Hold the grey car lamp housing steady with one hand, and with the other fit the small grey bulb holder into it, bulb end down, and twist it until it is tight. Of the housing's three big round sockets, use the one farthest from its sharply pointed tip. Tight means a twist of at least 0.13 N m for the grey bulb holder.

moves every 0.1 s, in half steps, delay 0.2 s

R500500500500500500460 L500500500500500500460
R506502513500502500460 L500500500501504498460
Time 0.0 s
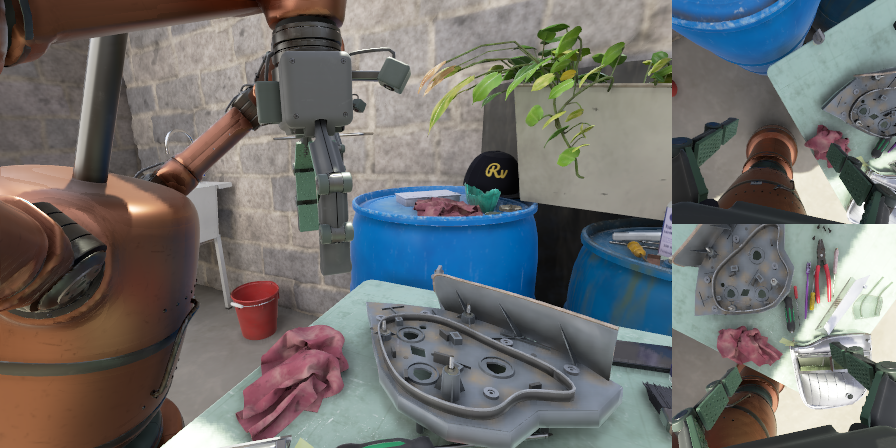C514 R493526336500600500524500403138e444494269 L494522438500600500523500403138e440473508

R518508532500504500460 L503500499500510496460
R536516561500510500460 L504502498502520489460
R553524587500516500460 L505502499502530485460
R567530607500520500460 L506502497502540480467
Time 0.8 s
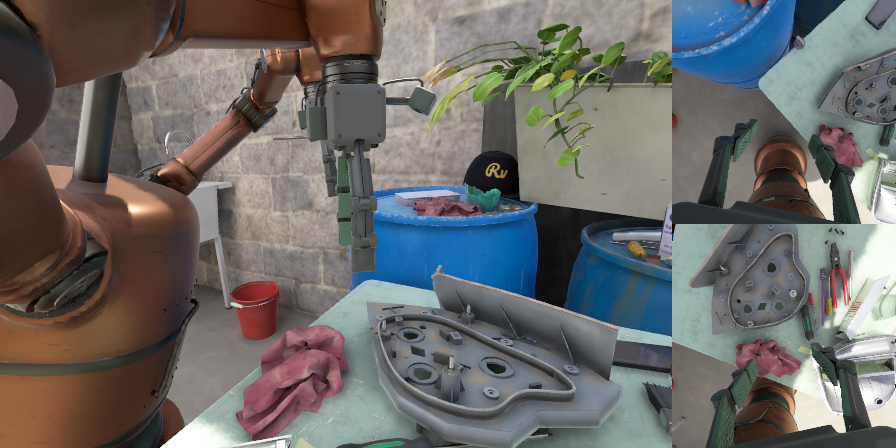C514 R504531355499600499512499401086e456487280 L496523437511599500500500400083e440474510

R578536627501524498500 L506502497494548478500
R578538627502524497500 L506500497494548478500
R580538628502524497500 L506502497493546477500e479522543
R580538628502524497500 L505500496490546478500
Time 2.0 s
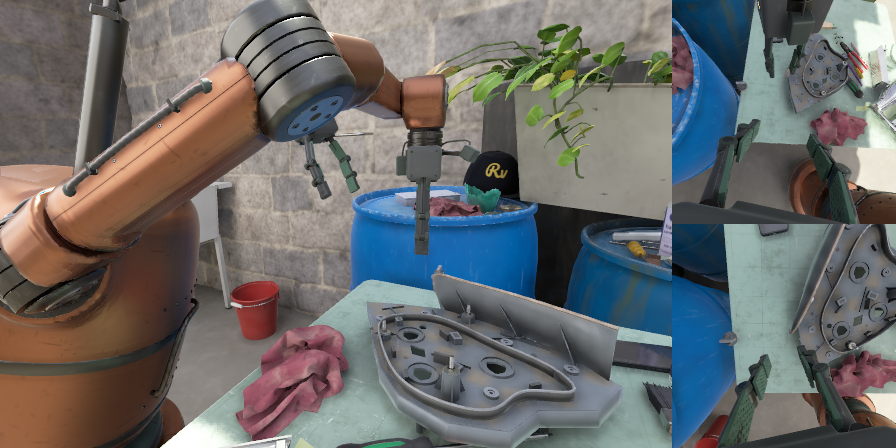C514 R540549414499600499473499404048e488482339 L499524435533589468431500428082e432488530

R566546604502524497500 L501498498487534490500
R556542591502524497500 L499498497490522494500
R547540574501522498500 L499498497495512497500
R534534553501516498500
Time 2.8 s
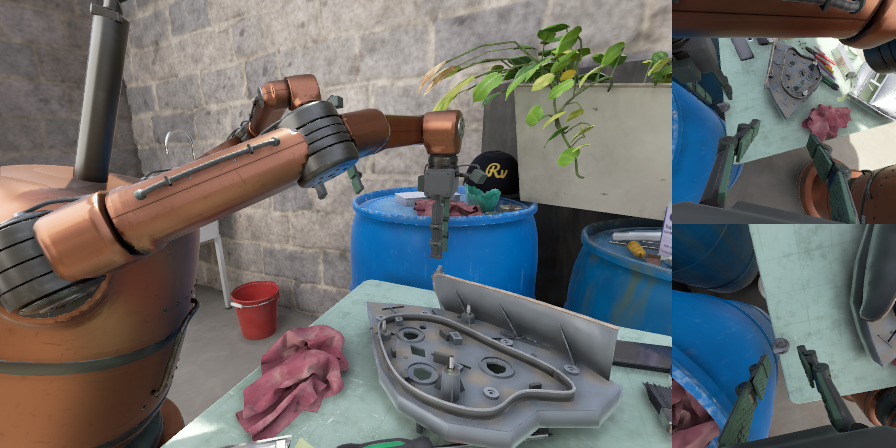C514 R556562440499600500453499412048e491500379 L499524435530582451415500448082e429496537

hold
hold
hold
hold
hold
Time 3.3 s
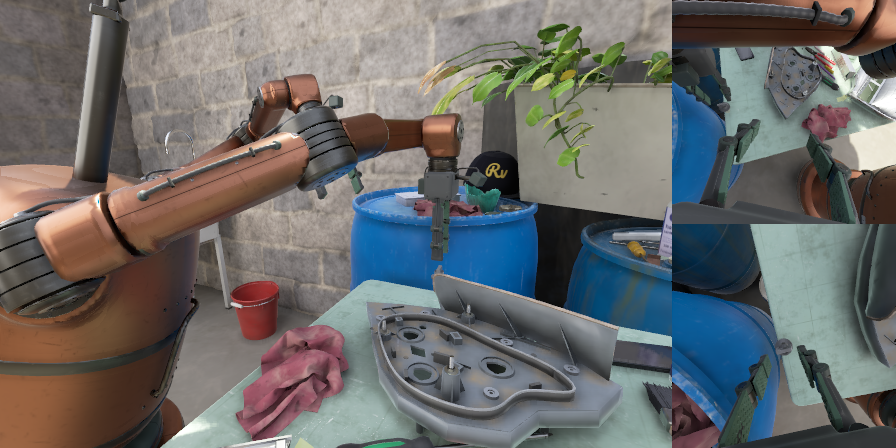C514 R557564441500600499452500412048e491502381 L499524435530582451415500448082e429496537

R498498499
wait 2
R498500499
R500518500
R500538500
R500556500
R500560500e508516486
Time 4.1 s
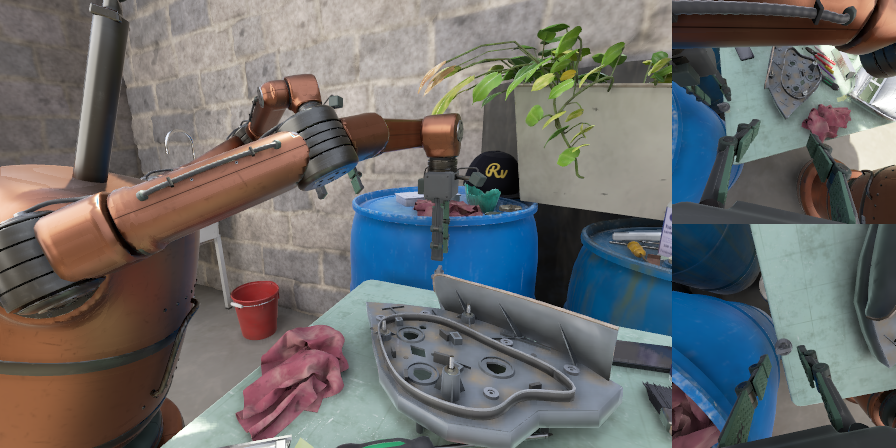C514 R557564441500600500452500412048e491502381 L499524435530582451415500448082e429496537

R497550501
R497536501
hold
R498510499
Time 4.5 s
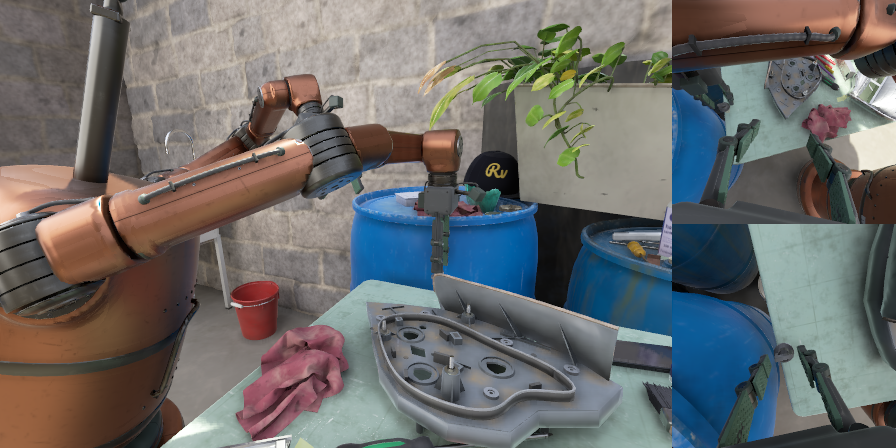C514 R557573441500600499452499412048e492505379 L499524435530582451415500448082e429496537

hold
hold
hold
hold
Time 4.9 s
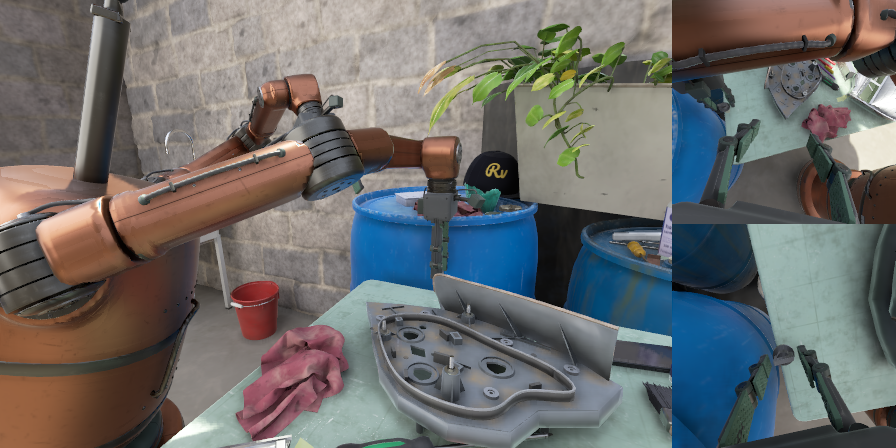C514 R557575441500600499452500412048e493505379 L499524435530582451415500448082e429496537

R500498500502500501460
R500498500502500501460
R500498500500500500460
R500500500500500500460
R498500499500500500464
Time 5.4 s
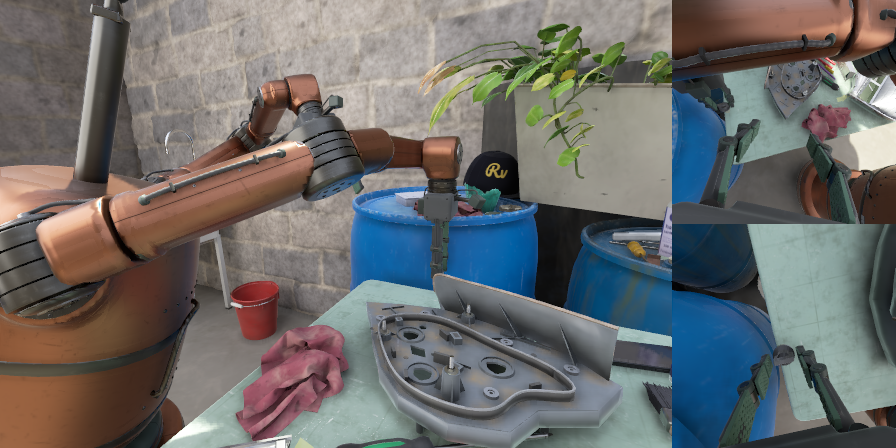C514 R557575441500600500452500412040e493505379 L499524435530582451415500448082e429496537

hold
hold
hold
R498490499
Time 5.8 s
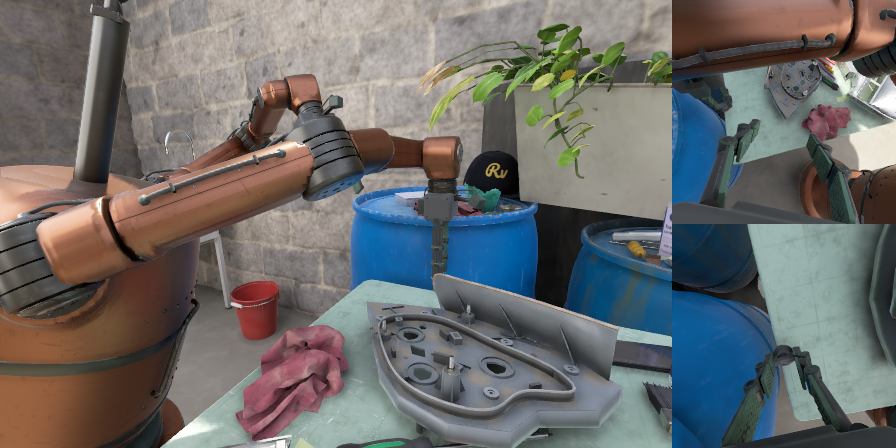C514 R557575441500600500452500412031e493505379 L499524435530582451415500448082e429496537

R497470498
R488442493
R476412481
R459396464e488418435
R445394444
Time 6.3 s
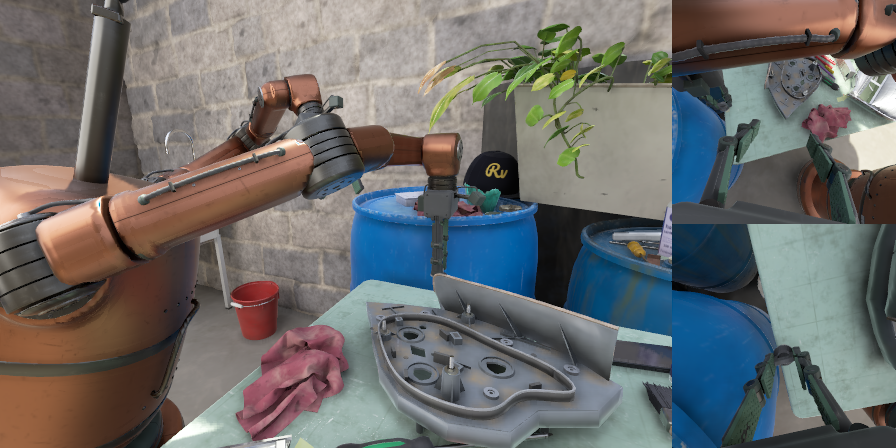C514 R557572441500600500452500412031e493504378 L499524435530582451415500448082e429496537

R436400420500500500500
R432412402
R438426384 L508504495
R445440372e473444361 L523512485
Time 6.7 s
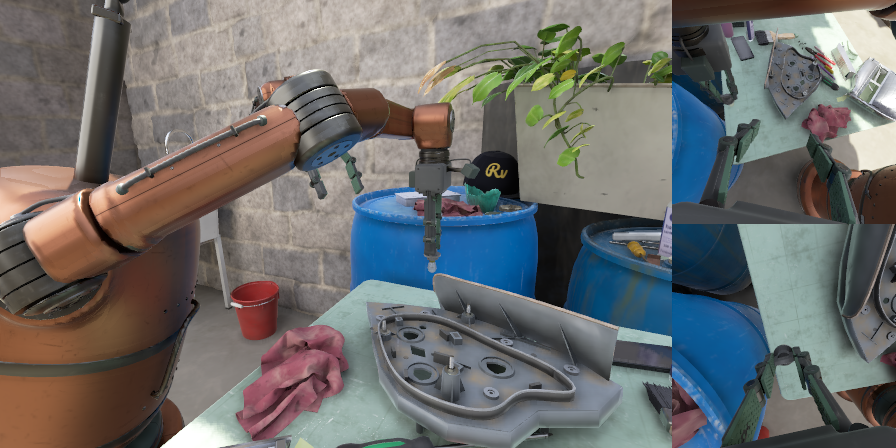C514 R550557434501600500452501412031e491491365 L499524435530582451415500448082e429496537

R455452364e471458364 L547526472
R466462357e467470367 L569538457
R478472352e467484371 L585550446
R492482349e467496378 L597556439
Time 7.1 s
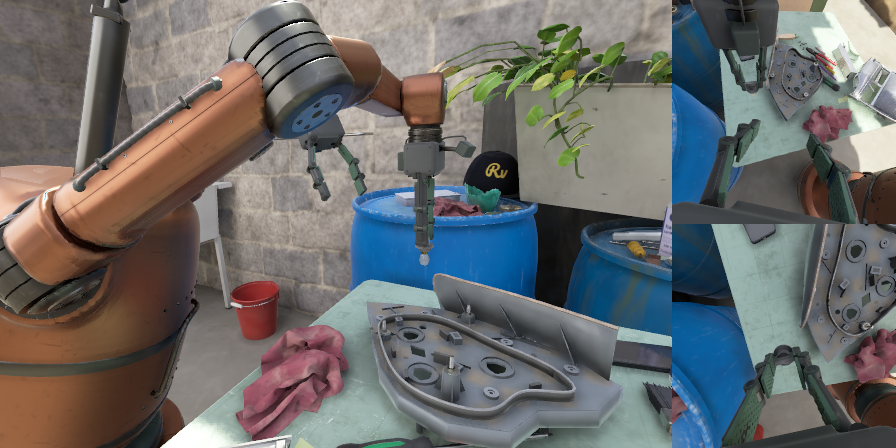C514 R541546416501600501452501412031e487481343 L502525434530582451415500448082e431496535

R504490347e468506386 L602562437
R513498348e470514397 L603562435
R523506351e472518407 L601564434
R532516356 L599566435
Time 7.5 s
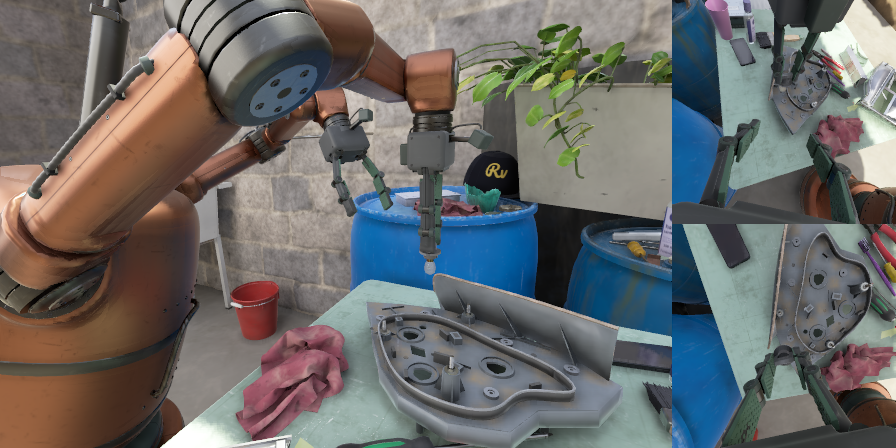C514 R539542393501600501452501412031e482479323 L516533425529582451414500448082e443500526

R536524368 L589564439
R541530383 L579562445
R538536404 L565556453e543528442
R536538424 L549550460e532522454
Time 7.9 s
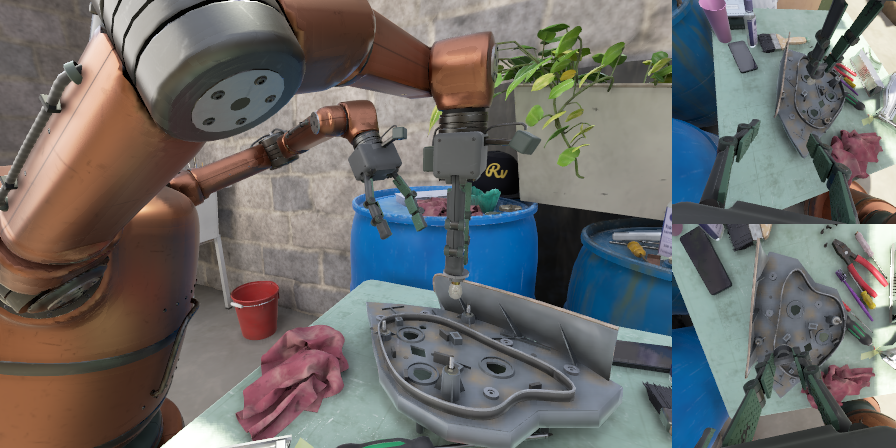C514 R543544370500600501452501412031e478482308 L531543415529582451414499448082e455505515

R530536446 L537540469
R523530465 L523530477
R515520479 L513520487
R508512491
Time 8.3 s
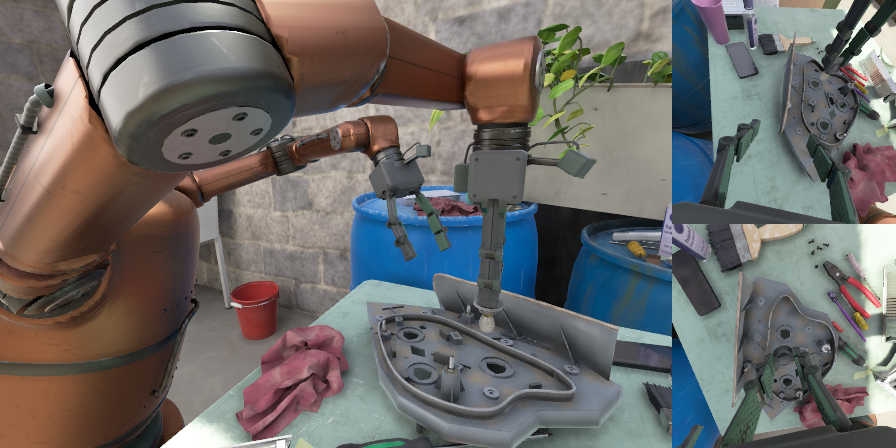C514 R549550357500600501452500412031e478487303 L541552408529582451414500448082e461509506

hold
R500500500 L500500500
hold
hold
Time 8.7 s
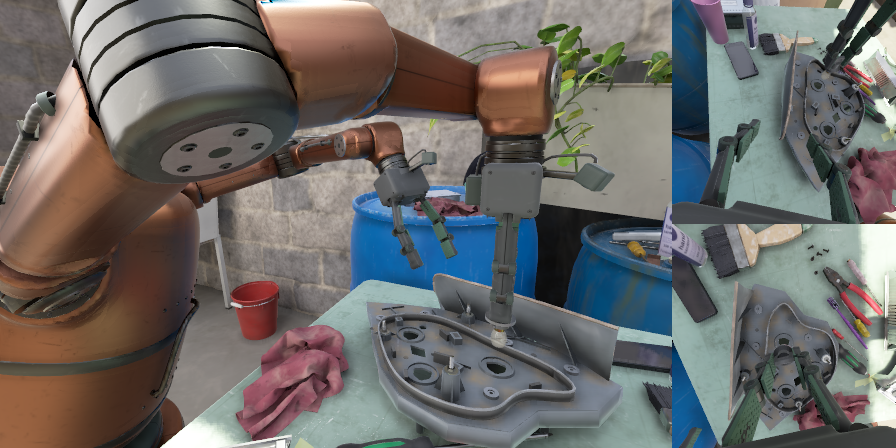C514 R552553354500600500452500412031e478488302 L543554406530582451415500448082e462511505

hold
hold
R499498502
L497498501
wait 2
R497498501
L500498500
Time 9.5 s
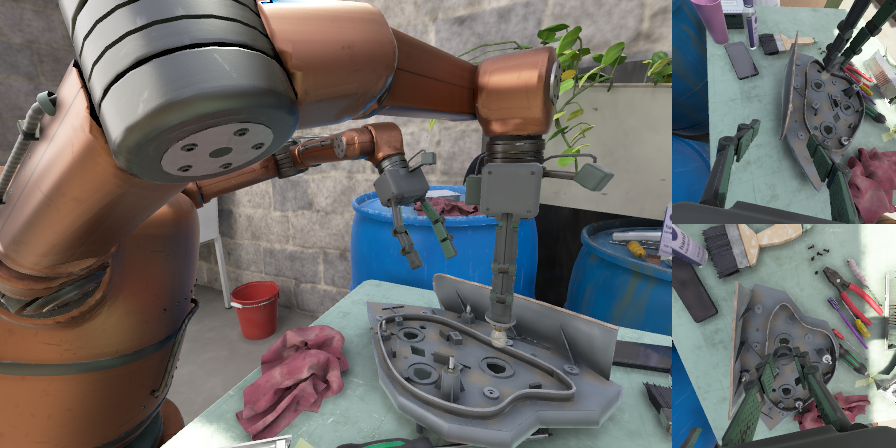C514 R552553354500600500452500412031e478488302 L542555406530582451415500448082e462511505

hold
R499506502 L503506495500500500460
R499522502 L508522486500500500460
R499534502 L512536479500500500460
R500540500 L514544476500500500460
R500532500e501504498 L513538478500500500460
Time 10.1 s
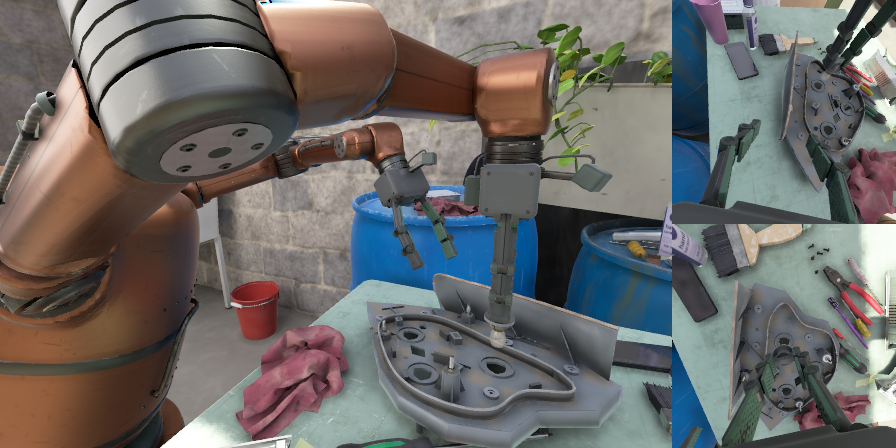C514 R551553354500600500452500412031e478489302 L543555406530582451415500448077e463511504

L510530483500500500460
L505520487500500500460
L502512492500500500460
L501504498500500500466
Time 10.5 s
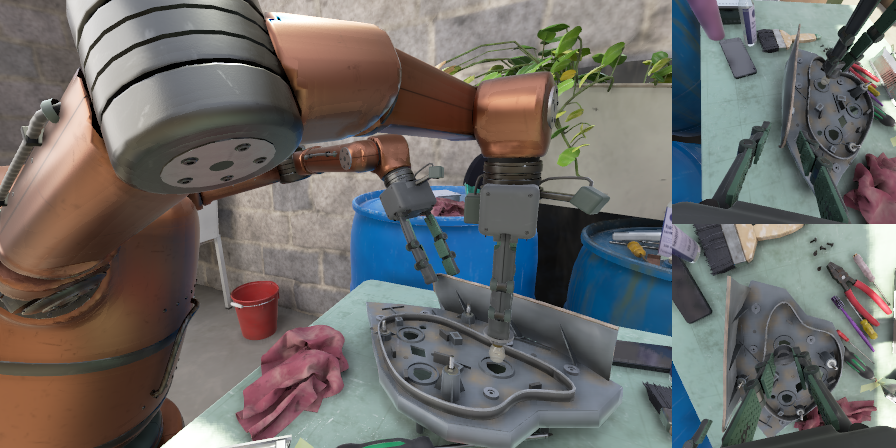C514 R552559354500600500452500412031e479490302 L545561402530582451415500448043e465514501

L500500500
hold
hold
hold
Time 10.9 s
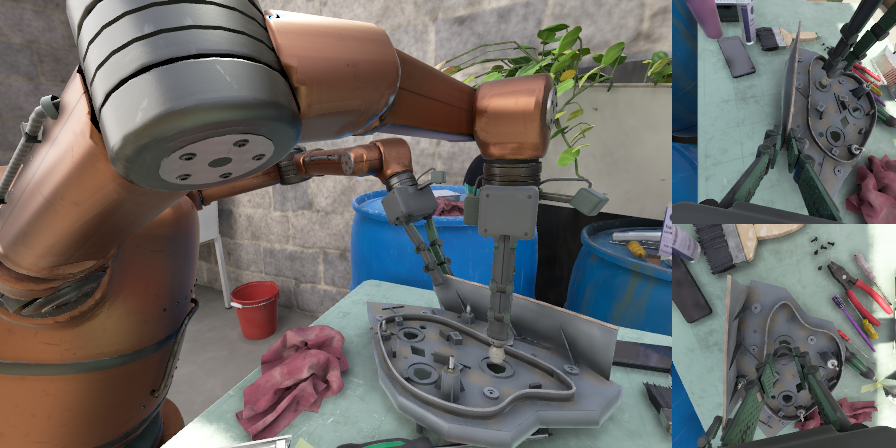C514 R551559355500600500452500412031e479490302 L546563401529582451415500448007e466515500

R498504499
R498508499
R498512499
R498514499
